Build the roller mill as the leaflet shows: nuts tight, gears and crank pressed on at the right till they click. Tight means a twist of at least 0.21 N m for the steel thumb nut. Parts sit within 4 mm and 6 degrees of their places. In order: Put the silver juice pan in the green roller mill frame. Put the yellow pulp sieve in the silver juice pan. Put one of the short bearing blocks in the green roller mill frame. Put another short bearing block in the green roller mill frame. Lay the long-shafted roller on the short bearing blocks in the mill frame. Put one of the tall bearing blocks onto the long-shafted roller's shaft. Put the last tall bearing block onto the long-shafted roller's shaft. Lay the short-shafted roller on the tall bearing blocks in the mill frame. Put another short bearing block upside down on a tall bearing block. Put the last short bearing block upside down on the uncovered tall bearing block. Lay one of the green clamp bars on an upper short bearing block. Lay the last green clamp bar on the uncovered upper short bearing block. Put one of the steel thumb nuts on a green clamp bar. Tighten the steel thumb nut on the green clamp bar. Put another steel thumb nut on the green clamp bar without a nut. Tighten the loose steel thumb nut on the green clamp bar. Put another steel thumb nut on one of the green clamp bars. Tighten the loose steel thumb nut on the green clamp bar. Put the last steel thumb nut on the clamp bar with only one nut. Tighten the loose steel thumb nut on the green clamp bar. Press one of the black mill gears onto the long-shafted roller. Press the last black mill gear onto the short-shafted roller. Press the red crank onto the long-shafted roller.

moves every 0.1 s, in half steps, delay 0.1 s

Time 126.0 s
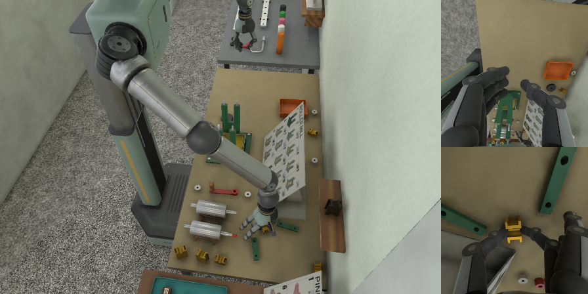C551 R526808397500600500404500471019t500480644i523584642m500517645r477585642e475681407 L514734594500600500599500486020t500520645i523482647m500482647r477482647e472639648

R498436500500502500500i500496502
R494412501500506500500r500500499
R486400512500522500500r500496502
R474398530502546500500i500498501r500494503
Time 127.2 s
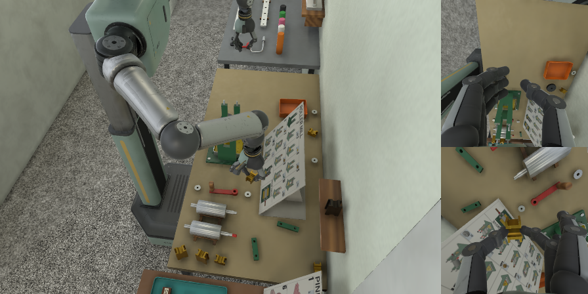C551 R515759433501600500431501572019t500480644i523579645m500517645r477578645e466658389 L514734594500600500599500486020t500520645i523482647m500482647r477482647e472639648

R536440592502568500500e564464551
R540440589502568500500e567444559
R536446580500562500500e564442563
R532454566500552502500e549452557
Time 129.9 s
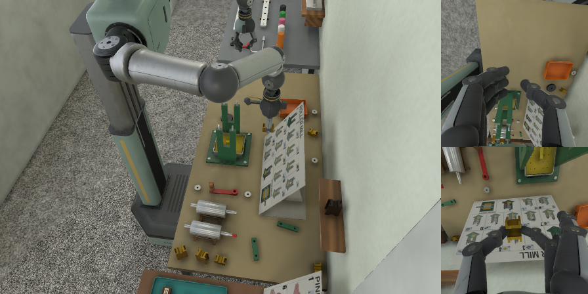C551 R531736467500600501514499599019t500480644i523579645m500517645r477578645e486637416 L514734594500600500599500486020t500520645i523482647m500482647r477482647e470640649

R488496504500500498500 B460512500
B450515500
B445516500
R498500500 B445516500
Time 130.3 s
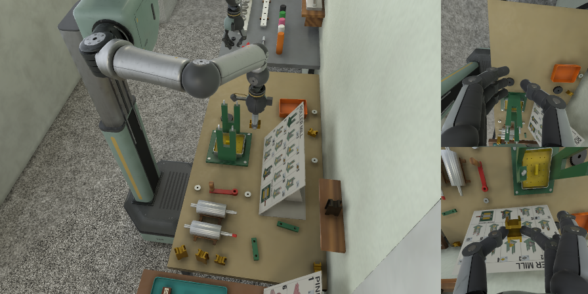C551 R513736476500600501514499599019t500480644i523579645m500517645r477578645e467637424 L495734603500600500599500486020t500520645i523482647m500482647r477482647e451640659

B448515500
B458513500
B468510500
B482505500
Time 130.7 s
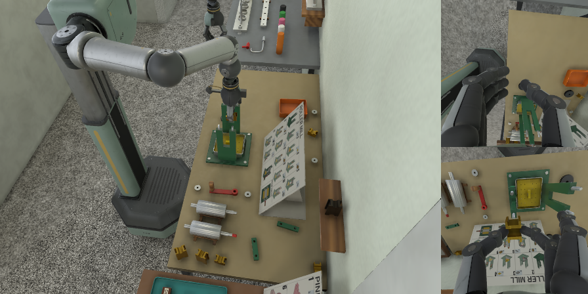C551 R493736485500600501514499599019t500480644i523579645m500517645r477578645e449637433 L475734612500600499599500486020t500520645i523482647m500482647r477482647e433640667

hold
hold
hold
hold
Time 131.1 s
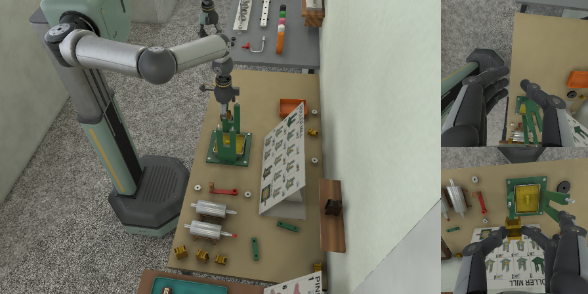C551 R491736486500600501514499599019t500480644i523579645m500517645r477578645e448637434 L474734613500600500599500486020t500520645i523482647m500482647r477482647e432640667

hold
hold
hold
hold
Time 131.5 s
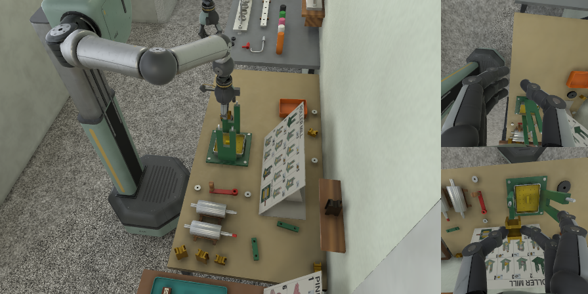C551 R490736486500600501514499599019t500480644i523579645m500517645r477578645e448637434 L473734613500600499599500486020t500520645i523482647m500482647r477482647e431640667

hold
hold
R493510491500502500500
R489520483
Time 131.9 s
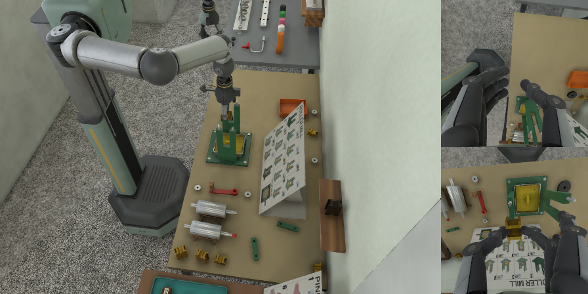C551 R491736486500600501515499599019t500480644i523579645m500517645r477578645e447638433 L473734613500600500599500486020t500520645i523482647m500482647r477482647e431640667

R492528487500502498500
R495528495
R496524499
R498520500
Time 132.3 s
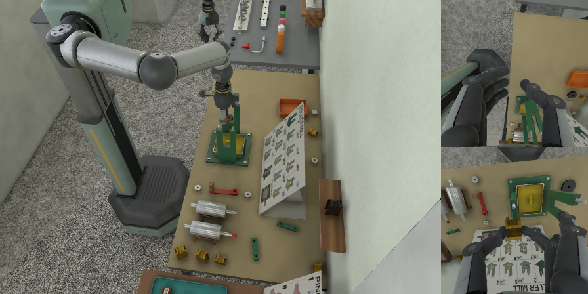C551 R490742484501600500516499599019t500480644i523579645m500517645r477578645e447641432 L473734613500600500599500486020t500520645i523482647m500482647r477482647e431640667

R498518500
R498514500
hold
R498502498
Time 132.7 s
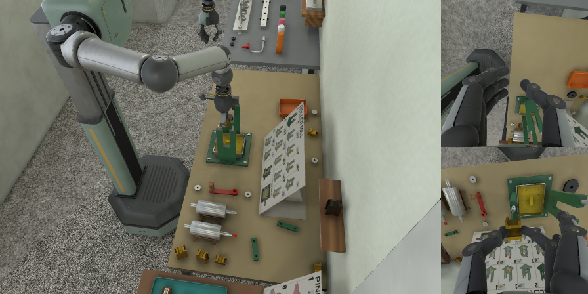C551 R490745484501600500516499599019t500480644i523579645m500517645r477578645e447643433 L473734613500600500599500486020t500520645i523482647m500482647r477482647e431640667

hold
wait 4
R496500501
hold
hold
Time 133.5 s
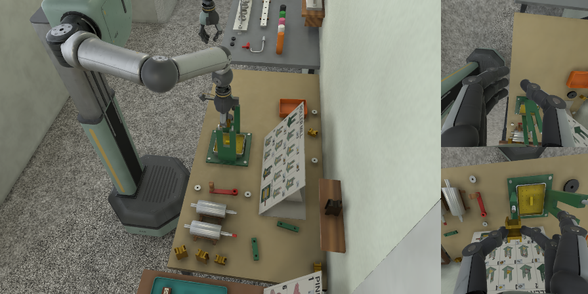C551 R490745484501600500516499599019t500480644i523579645m500517645r477578645e447643433 L473734613500600500599500486020t500520645i523482647m500482647r477482647e431640667

R498500500
hold
R498502500
R500514500500500502500
R500528500501500504500
R498532500
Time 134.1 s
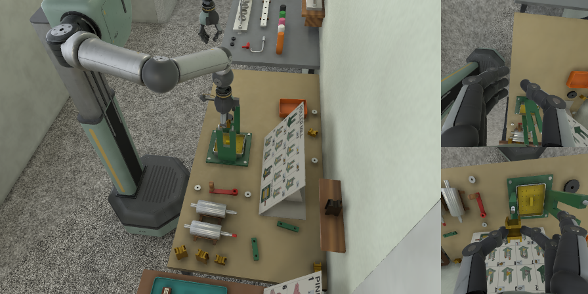C551 R490749484499600501516499599019t500480644i523579645m500517645r477578645e448645434 L473734613500600500599500486020t500520645i523482647m500482647r477482647e431640667

R498528500
R498516498
hold
hold
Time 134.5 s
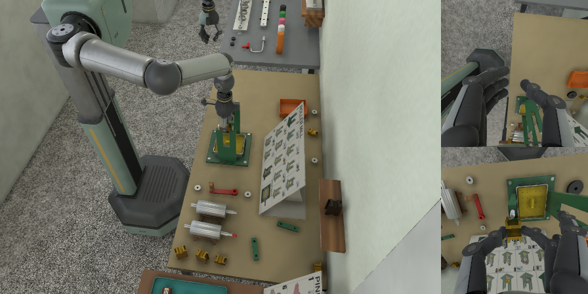C551 R490752484499600501516500599019t500480644i523579645m500517645r477578645e448647434 L473734613500600500599500486020t500520645i523482647m500482647r477482647e431640667

hold
hold
hold
R498500500
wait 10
R498502498
hold
R498504498
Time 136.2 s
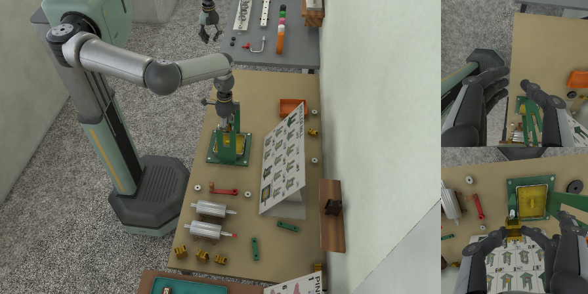C551 R490752484499600501516500599019t500480644i523579645m500517645r477578645e448647435 L473734613500600500599500486020t500520645i523482647m500482647r477482647e431640667

R498506498
R498510500
R498512500
R498512498
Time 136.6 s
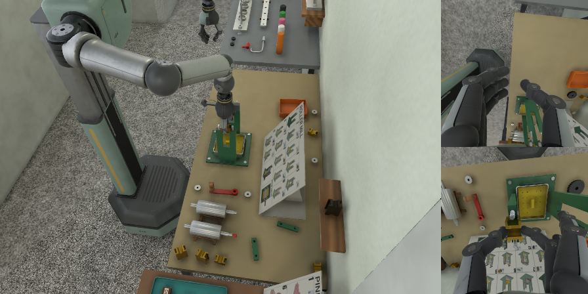C551 R490754484499600501516499599019t500480644i523579645m500517645r477578645e449648435 L473734613500600500599500486020t500520645i523482647m500482647r477482647e431640667

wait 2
R498500500
hold
R498502500
R498520500
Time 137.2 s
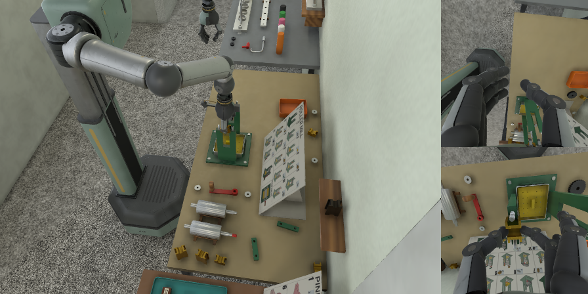C551 R490755484499600501516499599019t500480644i523579645m500517645r477578645e449649435 L473734613500600500599500486020t500520645i523482647m500482647r477482647e431640667

R496540501500500498500e506518511
R496538501498500488500
R494524501497500478500
R492516499496500470500
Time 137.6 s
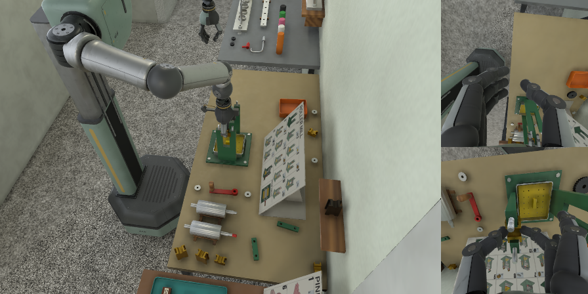C551 R490762484507600499516500599019t500480644i523579645m500517645r477578645e448652435 L474734613500600500599500486020t500520645i523482647m500482647r477482647e431640667

R492512499495500466500
R492510501495500464500
R492510501495498464500
R492510501495498464500e492514489
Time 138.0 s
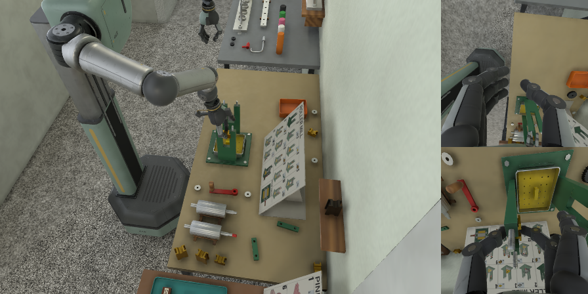C551 R490764484533594495516500599013t500482644i523579645m500513644r477578645e445655430 L473734613500600500599500486020t500520645i523482647m500482647r477482647e431640667

R492512501495500464500t500514495m500481492e495518495
R494512501495500464500t500508498m500492498e496522499
R492512501495500464500t500493504i500521486m500513507r500524484e496526501
R494508499496500476500
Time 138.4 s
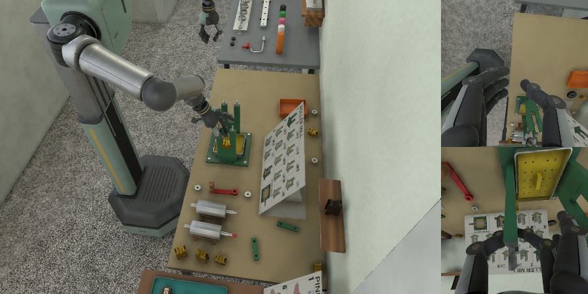C551 R489767485556582491516500599000t500489642i523583643m500504642r477583643e445660430 L473734613500600500599500486020t500520645i523482647m500482647r477482647e431640667

Ri500518488r500520486
Ri500509493r500508494
hold
Rt500496500m500504500
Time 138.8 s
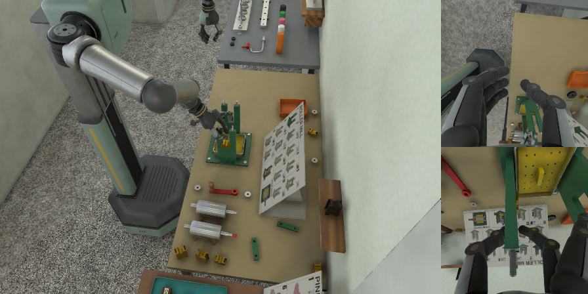C551 R489767485559580490516500599014t500483645i523601631m500515647r477603629e444660430 L473734613500600500599500486020t500520645i523482647m500482647r477482647e431640667

Rt500493500i500502498m500507500
Rt500490500i500503497m500510500
hold
hold
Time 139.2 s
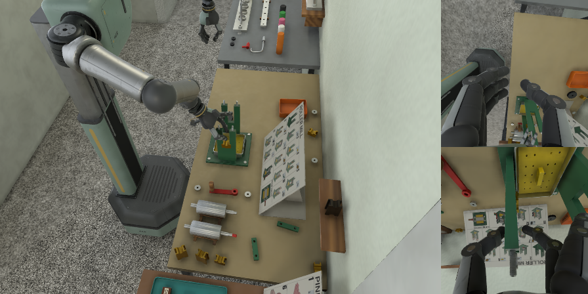C551 R489767485559580491516500599031t500475645i523600631m500524647r477603629e444660430 L473734613500600500599500486020t500520645i523482647m500482647r477482647e431640667

Ri500504497
hold
Ri500502498
hold
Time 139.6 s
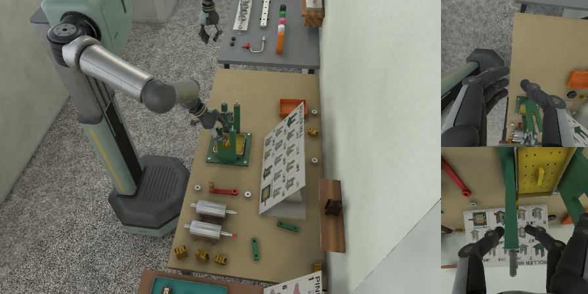C551 R489767485559580491516500599035t500473645i523603629m500526647r477603629e444660430 L473734613500600500599500486020t500520645i523482647m500482647r477482647e431640667

hold
R478488503t500498500m500502500
R455474507t500494500m500506500
R435458510t500491500m500509500e495502493
R427442511500500500500e504496499
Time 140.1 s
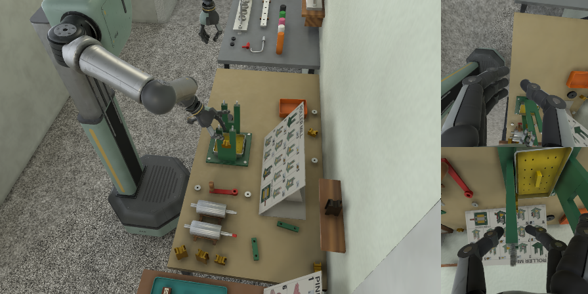C551 R483763486559580491516500599042t500470645i523603629m500529647r477603629e443661428 L473734613500600500599500486020t500520645i523482647m500482647r477482647e431640667

R439418511500498502500e512474514
R461400508501498504500e529422532
R480390499499500504500e527388534
R496390486497500505500e500390502
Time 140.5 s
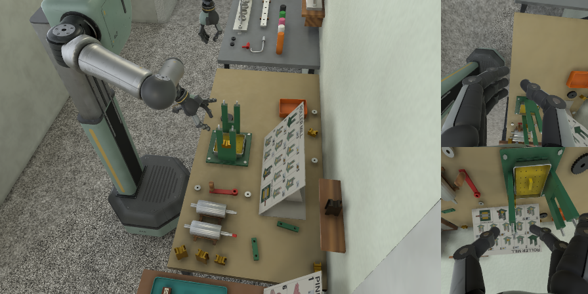C551 R471744488558581493514499599053t500464645i523603629m500535647r477603629e447647432 L473734613500600500599500486020t500520645i523482647m500482647r477482647e431640667

R515396465499500504500e462406451
R530412441499500506500e430432413
R541428421
R547446412501498504500
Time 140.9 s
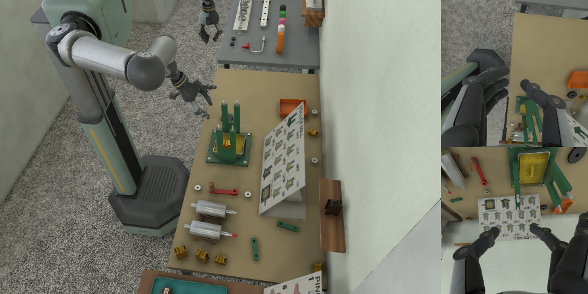C551 R476722479555583492513500599053t500464645i523603629m500535647r477603629e434632416 L473734613500600499599500486020t500520645i523482647m500482647r477482647e431640667

R553460407501498504500
R554470403501498504500
R552478399501498504500
R547482396501498504500e431506460
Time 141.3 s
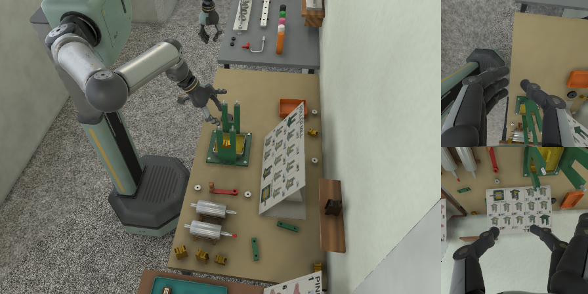C551 R487714458552585494512500599053t500464645i523603629m500535647r477603629e414633400 L473734613500600500599500486020t500520645i523482647m500482647r477482647e431640667

R541490393501498504500e439502469
R536496389501496504500
R528504389
R518512388498498502500
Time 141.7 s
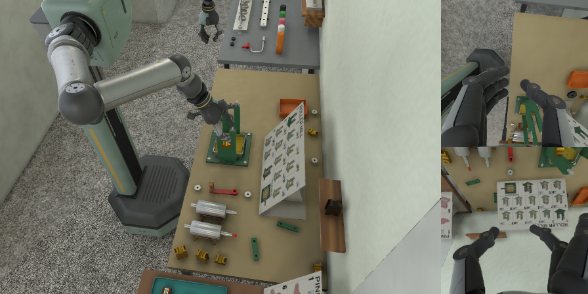C551 R496712435549587496509500600053t500464645i523603629m500535647r477603629e402635394 L473734613500600500599500486020t500520645i523482647m500482647r477482647e431640667

R508520392499498504500
R501522399501498504500
R497522411
R495520428500500502500e487504496
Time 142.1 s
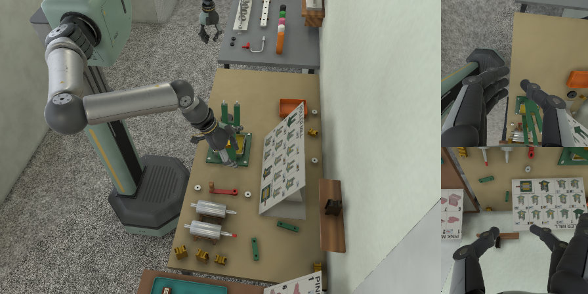C551 R498716411547588497508500600053t500464645i523603629m500535647r477603629e395639391 L473734613500600500599500486020t500520645i523482647m500482647r477482647e431640667

R498516444
R499512454498498500500
R494514462
R496510472500500502500
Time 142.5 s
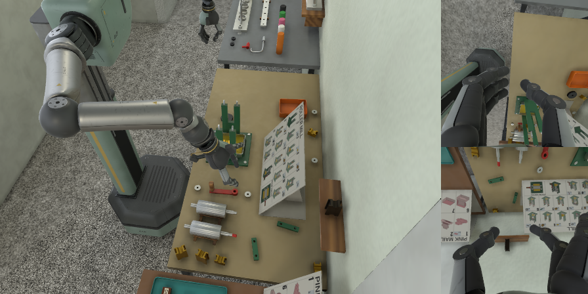C551 R498719399546589497507500600053t500464645i523603629m500535647r477603629e393640391 L473734613500600500599500486020t500520645i523482647m500482647r477482647e431640667

R497508478
R500506484
R498506486
R496504488
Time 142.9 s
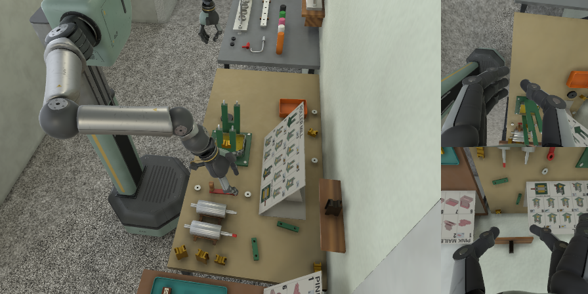C551 R498721395545589497507500600053t500464645i523603629m500535647r477603629e393640391 L473734613500600500599500486020t500520645i523482647m500482647r477482647e431640667

R497502492
hold
hold
hold
hold
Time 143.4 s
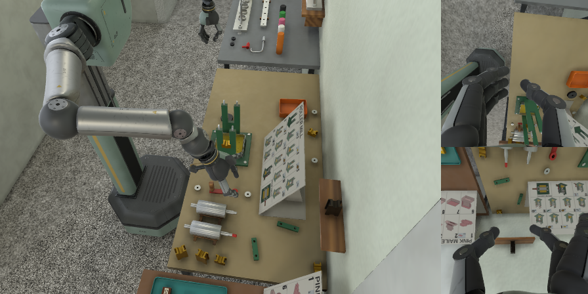C551 R498721393545589497507500600053t500464645i523603629m500535647r477603629e393640391 L473734613500600500599500486020t500520645i523482647m500482647r477482647e431640667

hold
hold
R498502502
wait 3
B502499500
B508497500
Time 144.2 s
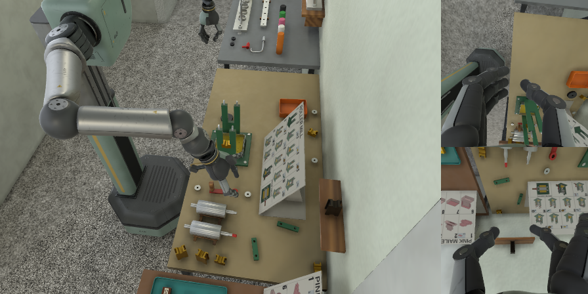C551 R498721394545589497507500600053t500464645i523603629m500535647r477603629e393640391 L473734613500600500599500486020t500520645i523482647m500482647r477482647e432640667

B517494500
B525491500
B533488500
B540486500
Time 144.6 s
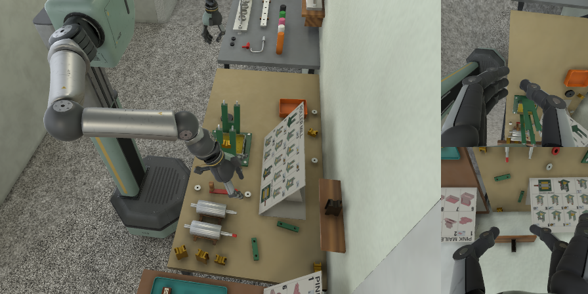C551 R505721390545589497507500600053t500464645i523603629m500535647r477603629e403640386 L481734609500600499599500486020t500520645i523482647m500482647r477482647e441640662

B546484500
B549483500
B552482500
B554481500
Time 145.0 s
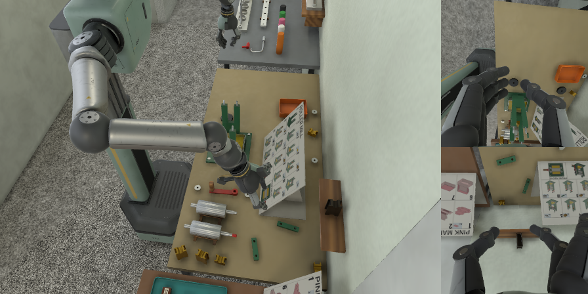C551 R524721379545589497507500600053t500464645i523603629m500535647r477603629e423640375 L500734599500600500599500486020t500520645i523482647m500482647r477482647e461640652

B553482500
B552482500
B549483500
B543484500
